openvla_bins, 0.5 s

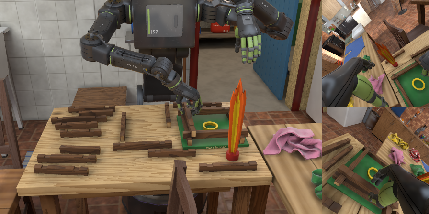R 107 18 1349, 0 87 49, 99 -6 9, 25, tips 15 27 124, 24 67 125, 7 67 125, -10 41 60, -22 40 54. L 293 -191 1247, 1 89 46, -7 -46 89, 96, tips 15 12 123, 21 -106 124, 4 -106 125, -13 -107 122, -28 -104 102. Base. Camera 733, -1 -89 -46

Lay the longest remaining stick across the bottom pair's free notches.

56 111 134 126 67 95 71 128 128 128 128 129 128 128 128 128 128 128 129 128 128 130 128 128 128 128 128 128 255 128 128 128 128 128 128 128 128 128 128 128 128 128 128 128 128 128 128
